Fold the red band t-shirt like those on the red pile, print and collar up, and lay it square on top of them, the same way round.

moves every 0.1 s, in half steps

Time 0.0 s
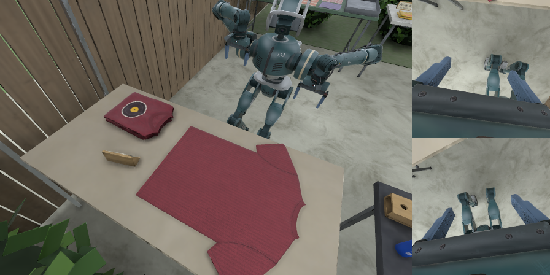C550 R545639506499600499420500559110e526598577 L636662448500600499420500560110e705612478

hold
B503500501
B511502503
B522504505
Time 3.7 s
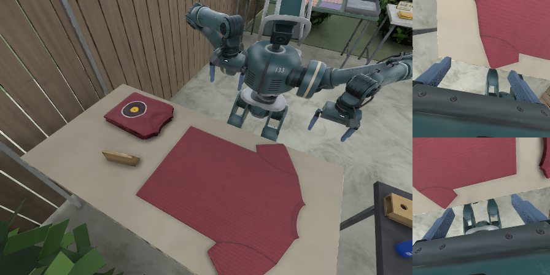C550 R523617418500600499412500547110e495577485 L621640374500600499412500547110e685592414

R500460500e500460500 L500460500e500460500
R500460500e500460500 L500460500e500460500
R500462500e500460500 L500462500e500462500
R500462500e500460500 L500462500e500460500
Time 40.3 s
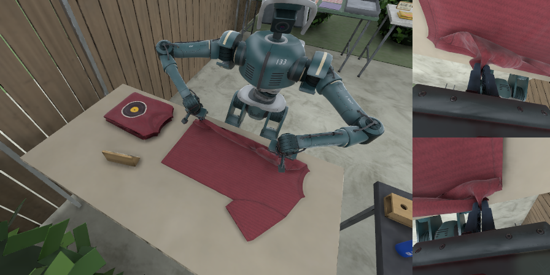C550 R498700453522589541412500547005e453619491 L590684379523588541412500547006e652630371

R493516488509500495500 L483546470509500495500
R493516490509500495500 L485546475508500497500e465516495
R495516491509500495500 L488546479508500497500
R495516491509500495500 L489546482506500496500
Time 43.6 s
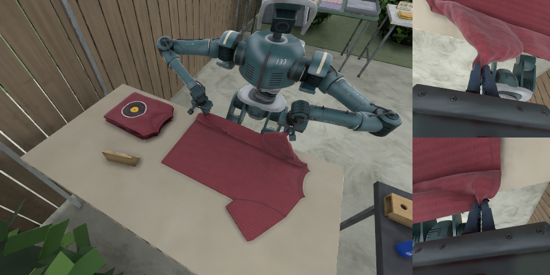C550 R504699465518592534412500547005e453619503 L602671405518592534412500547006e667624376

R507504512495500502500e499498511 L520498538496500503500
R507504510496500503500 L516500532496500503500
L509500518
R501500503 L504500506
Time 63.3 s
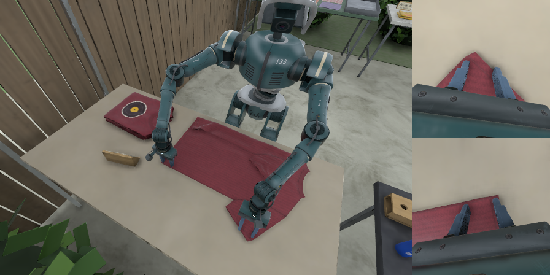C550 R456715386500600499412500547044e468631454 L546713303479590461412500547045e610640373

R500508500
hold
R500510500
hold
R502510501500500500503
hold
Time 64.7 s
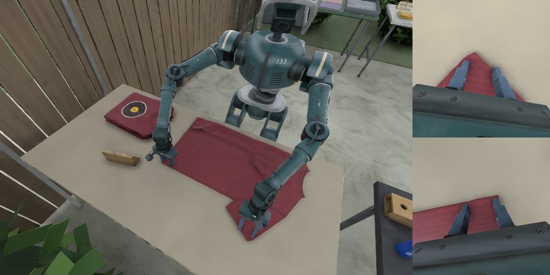C550 R456715386500600500412500547044e468631454 L546713303479590461412500547045e610640373

hold
R500510500500500500497
hold
hold
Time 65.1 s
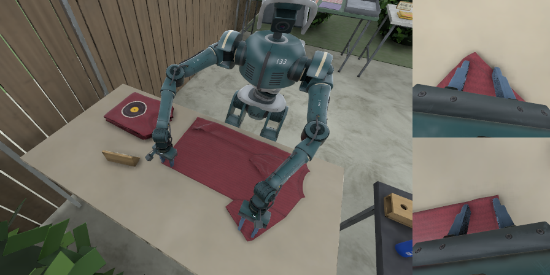C550 R456715386499600500412499547044e468631454 L546713303479590461412500547045e610640373

hold
R502508501499500497495 L500510500501500498495
R504508500 L502510501
R505510498501500498496 L502510501501500498494
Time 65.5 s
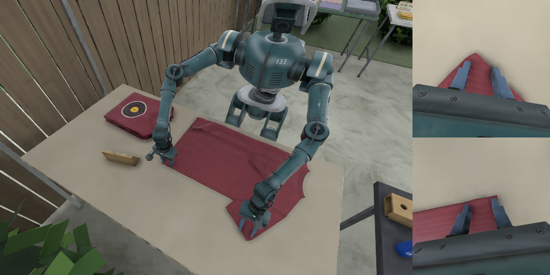C550 R456715386499600499412500547040e468631454 L546713303479590461412500547041e610640373

R507510499
R507508499501500498495 L504510500501500498495
R507508499
R506508496499500497495 L504510500501500498495
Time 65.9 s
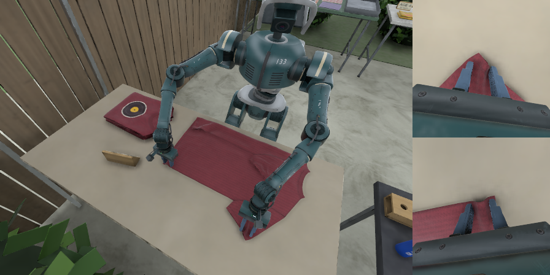C550 R457715385499600500412499547031e468631454 L546713303479590461412500547032e610640373

R508510497
R507510499500500500495 L504510500501500498495
R507508499
R506508496501500498496 L505510498501500498495
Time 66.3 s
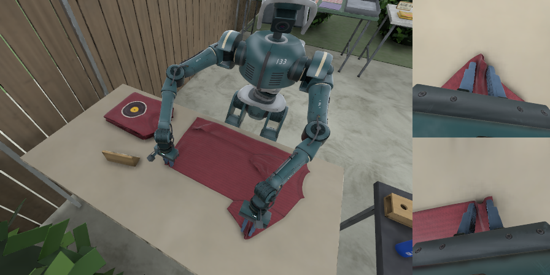C550 R458715385499600499412499547019e468631453 L547713303479590461412500547019e611640373

R506508496
R507510499499500497495 L505510498501500498496
R507510499
R505508498501500498496 L504510500501500498495
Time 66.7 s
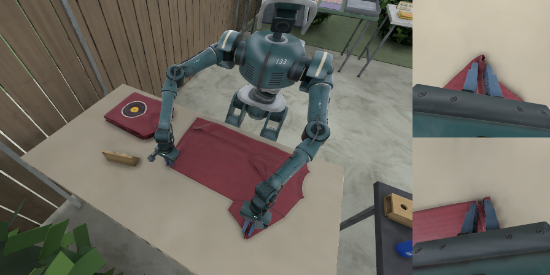C550 R459715384500600499412500547012e469631453 L547713303479590461412500547010e611640373

R508510497
R508510497500498500496 L505512498501500498497
R507508499
R504508500501500498500 L503510499
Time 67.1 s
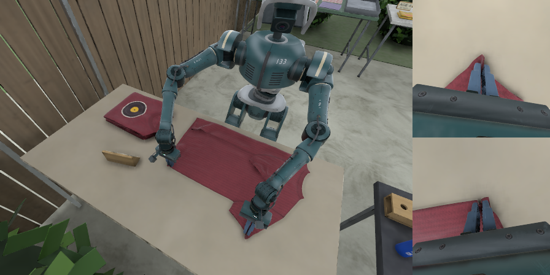C550 R460715384499600499412500547007e469631453 L547713303479590461412500548005e611640373

R503510499
hold
hold
L504510500
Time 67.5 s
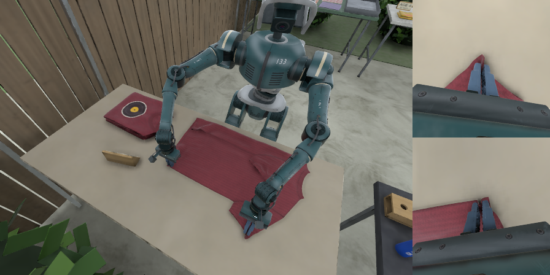C550 R460715384500600499412500547007e469631452 L547713303479590461412500548005e611640373

R503508499
hold
hold
R502510501
hold
R502508501
hold
hold
hold
R502510501
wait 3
R502508501 L503512499
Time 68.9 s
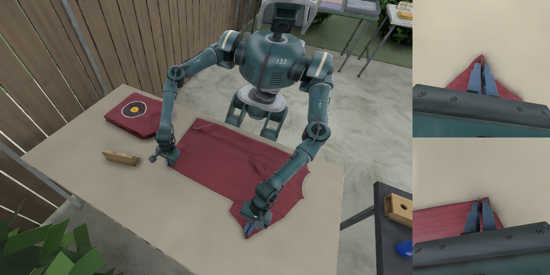C550 R460715384500600499412500547007e469631452 L547713303479590461412500548005e611640373

hold
L504510500
R502510501
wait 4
R502508501
hold
hold
R502510501
hold
hold
R502508501
hold
R502510501
hold
hold
R502508501
hold
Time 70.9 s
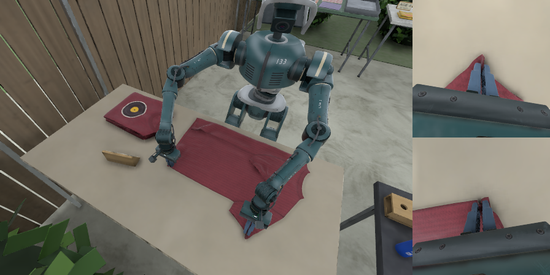C550 R460715384500600499412500547007e469631452 L547713303479590461412500548005e611640373

L503512499
R502510501
L504510500
hold
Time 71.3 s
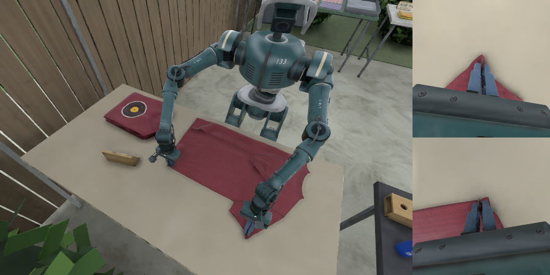C550 R460715384500600499412500547007e469631452 L547713303479590461412500548005e611640373

hold
hold
R502508501
hold
hold
hold
R502510501
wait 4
R502502501497500501500 L504502500
R503496504495500502500 L505492503
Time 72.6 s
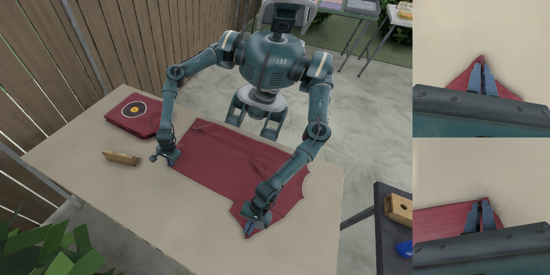C550 R460715384499600498412500547007e469630453 L548712303479590461412500547004e612640373

R503488504494500504500 L506478505500498500500
R502482505492500503500 L506468507497498501500
R504480506489500504500 L507466508
R504484506488500507500 L508470511497500501500
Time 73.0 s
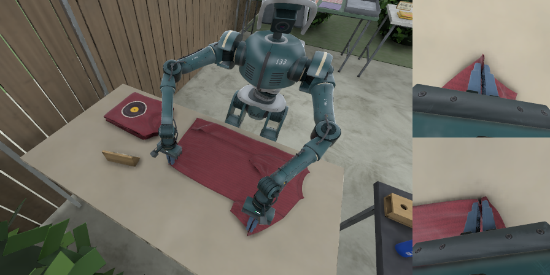C550 R461711385496599491412500547007e465627458 L549706305479589460412500547004e618637370

R503486508488500507500 L507472514
R505488509489500506500 L507474514497500501500
R503492508491500505500 L505480513
R503496508492500503500 L506484511499500502500
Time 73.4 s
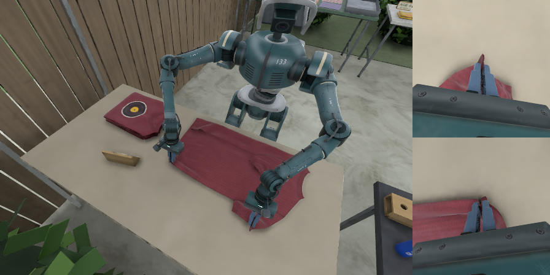C550 R462709387491598483412500547007e461624463 L550700308478588458412501547004e624633369

L503492508499500502500
hold
hold
hold
hold
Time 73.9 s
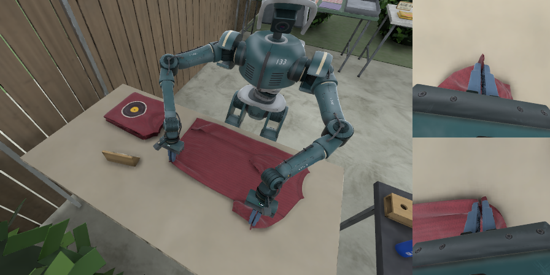C550 R462708387491598482412501547007e461624465 L551700308478588458412500547004e626632368

hold
R503496504499500502500 L504488506
R504492506496502503500 L507476512497500501500
R503488508495502502500 L512468517
